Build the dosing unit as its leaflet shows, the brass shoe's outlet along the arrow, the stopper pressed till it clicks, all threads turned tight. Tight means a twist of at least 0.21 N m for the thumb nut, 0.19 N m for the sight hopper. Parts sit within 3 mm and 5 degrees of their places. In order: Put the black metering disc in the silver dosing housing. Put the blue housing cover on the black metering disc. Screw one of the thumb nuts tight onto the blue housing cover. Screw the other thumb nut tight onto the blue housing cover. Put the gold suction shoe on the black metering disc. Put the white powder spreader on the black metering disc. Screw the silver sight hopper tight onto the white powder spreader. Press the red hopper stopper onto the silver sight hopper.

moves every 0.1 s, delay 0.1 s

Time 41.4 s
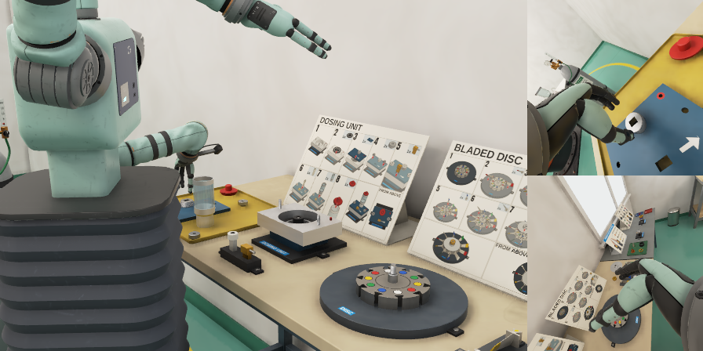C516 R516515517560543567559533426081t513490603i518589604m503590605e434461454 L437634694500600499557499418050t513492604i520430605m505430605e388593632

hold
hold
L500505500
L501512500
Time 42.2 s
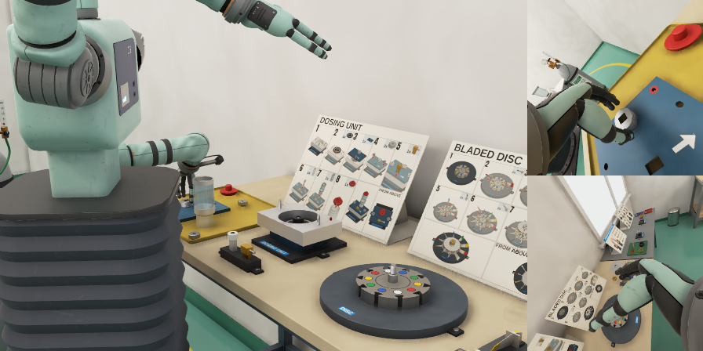C516 R517515517560543567559533426081t513490603i518589604m503590605e434461454 L437642694500600500557501418047t513491604i520431605m505431605e388592633

L500505499t500495500i500505500m500505500
Lt500496500i500505500m500505500e499499504
Lt500496500i500505500m500505500
Lt500496500i500505500m500505500
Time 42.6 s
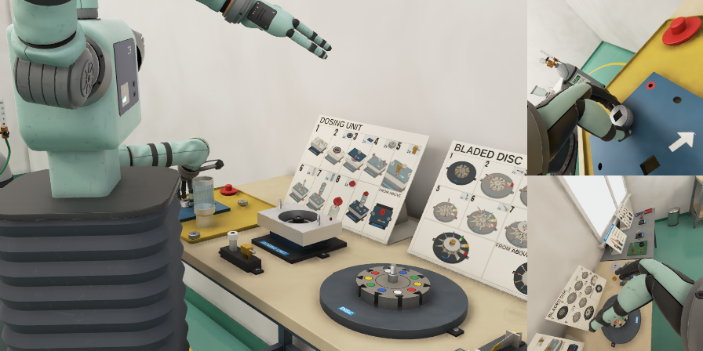C516 R517515517560543567558533426081t513490603i518589604m503590605e433462454 L437645693500600501557500418036t513485604i520437605m505437605e388592634

Lt500501500i501500500m500502500
Lt501489498i500505499m500505498
Lt502477494i499511497m500510496
Lt503468489i498516496m500515494
hold
Lt503469489i498516496m499516495
Lm499516494
Li498517495
hold
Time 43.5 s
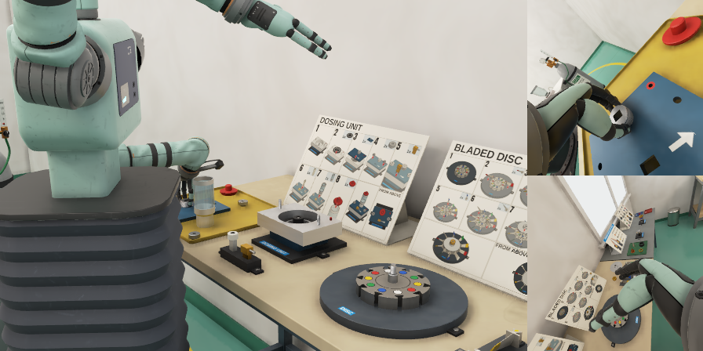C516 R517515517560543567559533426081t513490603i518589604m503590605e433462454 L437645693500600500557500418030t513482604i521440605m505440605e388592634

hold
L501492500
L501484500
L500475500
L500468499
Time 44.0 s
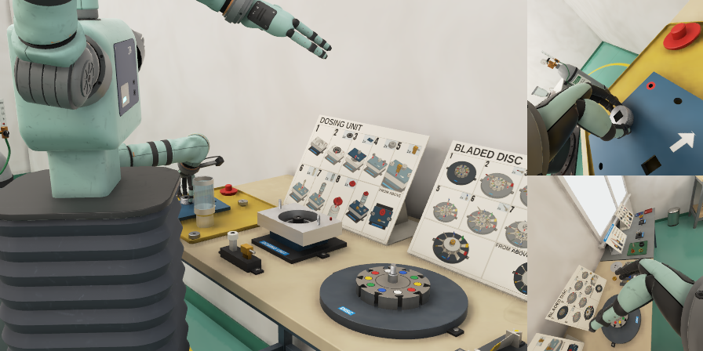C516 R517515518560543567559533426081t513490603i518589604m503590605e433462454 L438641694500600500557500418030t513483604i521441605m505441605e388592633

L500459498e505502496
L500453499e509504497
L500452499e515506496
L501453499
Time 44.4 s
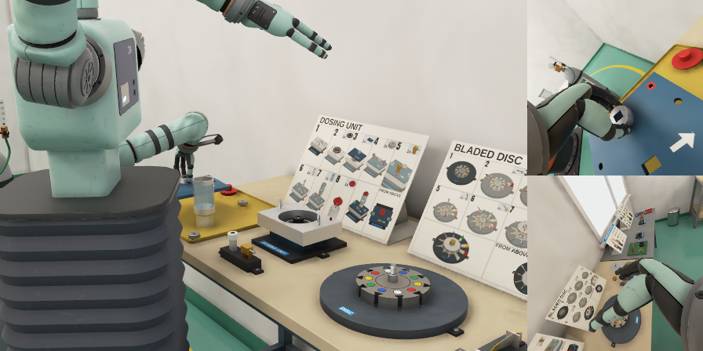C516 R517515518560543567559533426081t513490603i518589604m503590605e433461454 L438624694500600501557501418030t513483605i521441605m505441605e390593631

L502452498499501500500
L506454496499503500500
L517463490499508500500t503468488i497515496m500514495
L528474484499513501500e526505499
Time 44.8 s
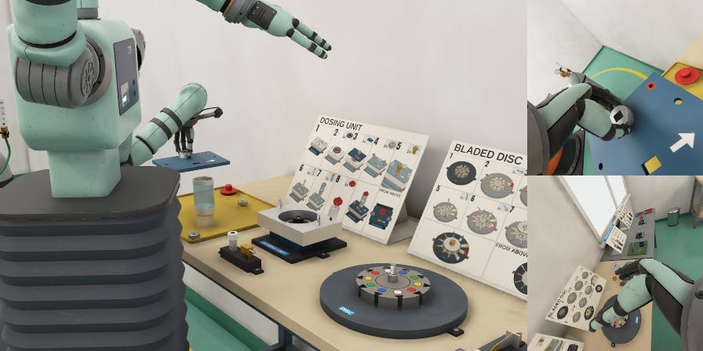C516 R517515518560543567558533426081t513490603i518589604m503590605e434461454 L440605693500600500553500415030t513483605i521441605m505441605e402597629

L534484480499516501500e515502501
L537492479499518500500e510502501
L538497478498519499500e508501501
L537498478498519499500e509501502
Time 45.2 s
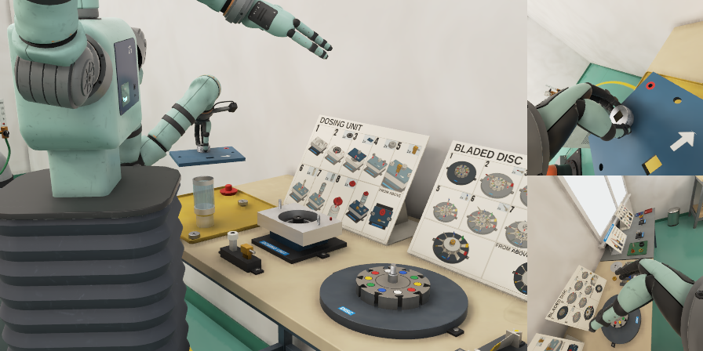C516 R517516518560543567558533426081t513490603i518589604m503590605e434461454 L455600684499600500530500405030t513483605i520440605m505441605e410598629

L537497478498519499500
L538497478498519500500
L539497478498519500500
L538497478498519499500e511497513
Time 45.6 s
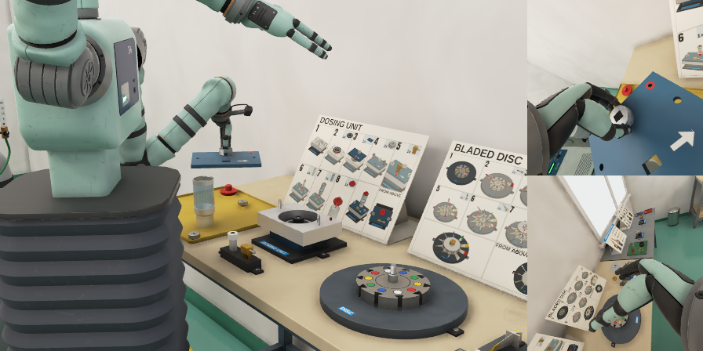C516 R517515518560543567558533426081t513490603i518589604m503590605e434461454 L472601675498600499502499400030t513483605i520440605m505441605e414598631

L538497477498519499500e511496516
L537497478498519499500e515495515
L537497478498519499500
L537497478498519499500
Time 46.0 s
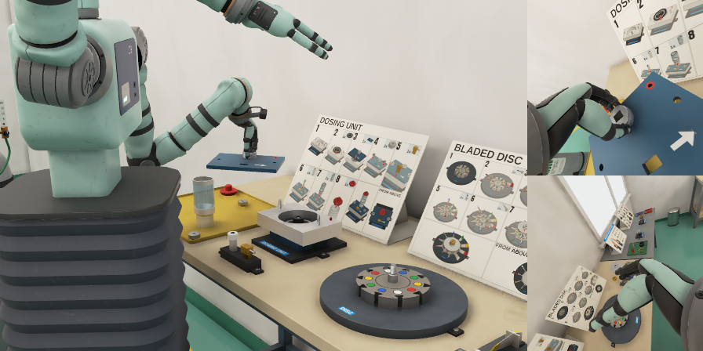C516 R517516518560543567558533426081t513490603i518589604m503590605e434461454 L489601666498600498474497404030t513483605i520440605m505441605e419596638

L537498476498519499500
L535500473498518500500
L531504469498517500500e517493511
L528507466498516500500
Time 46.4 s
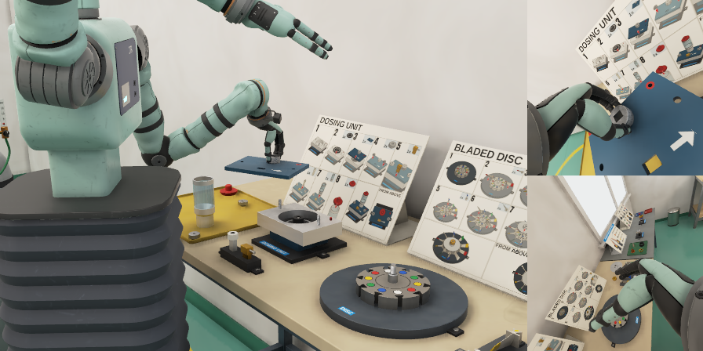C516 R517516518560543567558533426081t513490603i518589604m503590605e434461454 L505602655497600497448496414030t513483605i520440605m505441605e428593643

L525509465498515500500
L523510464498514499500
L522510463498513499500
L522511463499513500500
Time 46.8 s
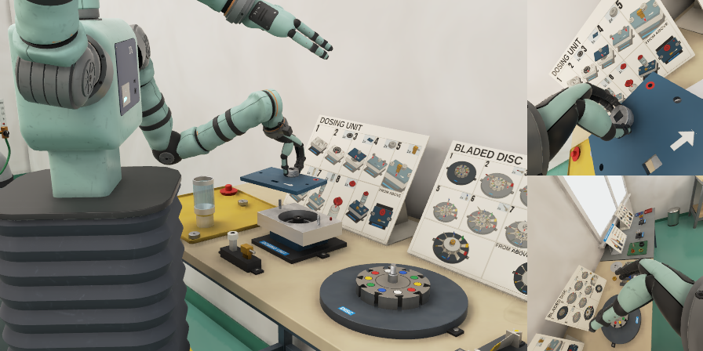C516 R517516517560543567558533426081t513490603i518589604m503590605e433462454 L516608640496600497431495428030t513483605i520440605m505441605e434591645

L520512467499512500500e517495500
L517513472498511500500
L510513483498507500500
L504511492
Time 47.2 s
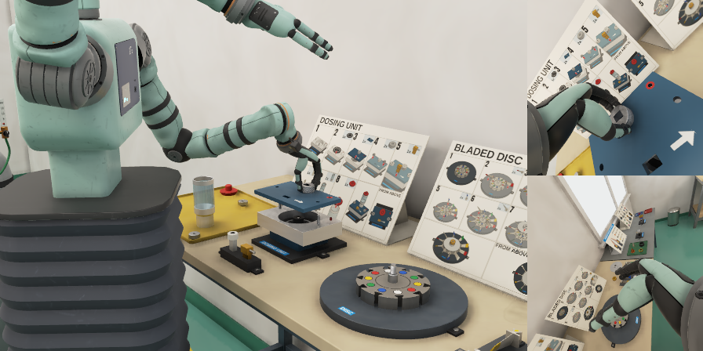C516 R517516517560543567558533426081t513490603i518589604m503590605e433462454 L525615627495600497420494441030t514483605i520440605m505441605e442589644

L500505497499501500500
hold
hold
hold
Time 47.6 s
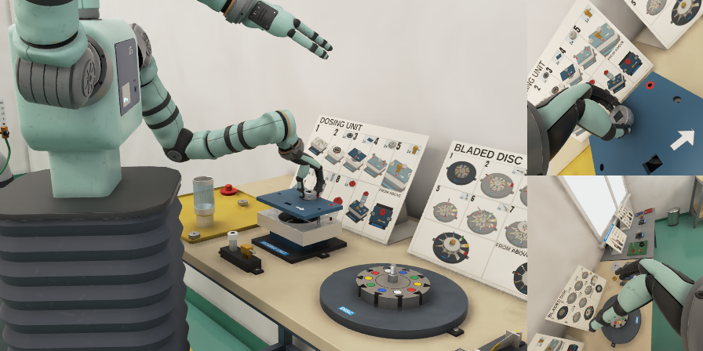C516 R517515517560543567558533426081t513490603i518589604m503590605e433462454 L525618626495600497419494442030t514483605i520440605m505441605e442589644

L499497500499501500500
L499498501499502500500
L499499501
L499499500
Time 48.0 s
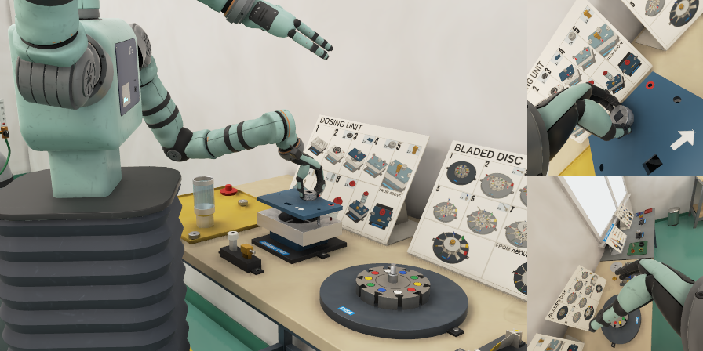C516 R517516517560543567558533426081t513490603i518589604m503590605e433462454 L525618626496600497418494443030t514483605i520440605m505441605e441589645

L499500500
L499501500
L498502499t501468488i498516495
L498502499
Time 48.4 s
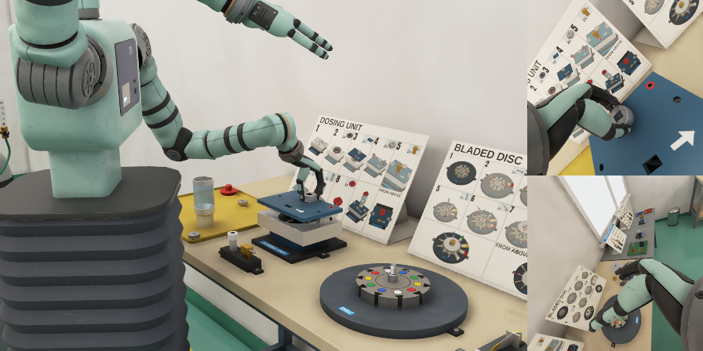C516 R517516517560543567558533426081t513490603i518589604m503590605e433462454 L525620626496600497418494443030t513483605i520440605m505441605e441589645

hold
L499497500
hold
hold
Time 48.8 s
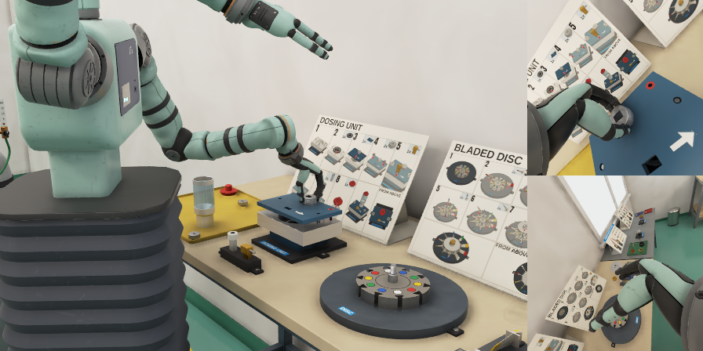C516 R517516517560543567558533426081t513490603i518589604m503590605e433462454 L525621626496600497418494443030t513483604i520441605m505441605e441589645

hold
hold
hold
L498496499
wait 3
L499503499499501501500
L498508499
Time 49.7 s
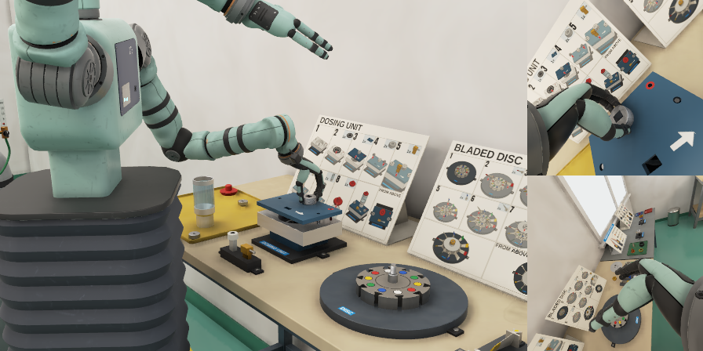C516 R517516517560543567558533426081t513490603i518589604m503590605e433462454 L525621626496600497418494443030t513483604i520441605m505441605e441589645

L498508500
L498506500
L499501499500500500500
hold
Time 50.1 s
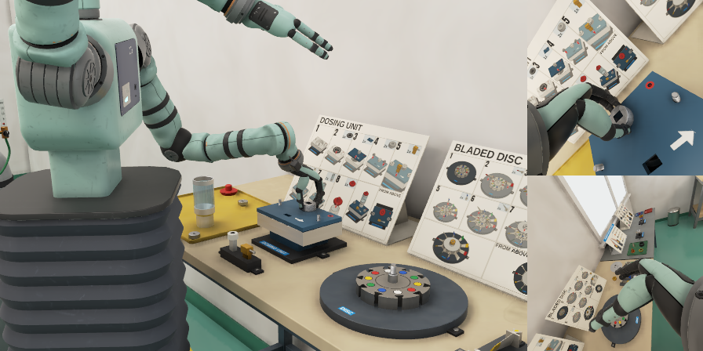C516 R517516517560543567558533426081t513490603i518589604m503590605e433462454 L525626627495600496418494444030t513483604i520440605m505441605e440589645

hold
hold
L498499499500500500500t501483496i499508498m500507498
Lt500499500i500500501m500501500
Lt500501500i500499500m500499500
